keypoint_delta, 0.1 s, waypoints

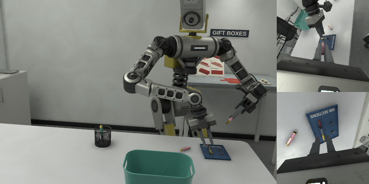R 324 472 993, 33 93 -16, 94 -34 -6, 21. L 461 379 1086, -73 50 -46, -1 67 75, 10. Base. Camera 528, 1 25 97, 100 -3 0

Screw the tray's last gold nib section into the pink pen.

R505523472500499500500499500 L500500500500493493499506508 B500500500
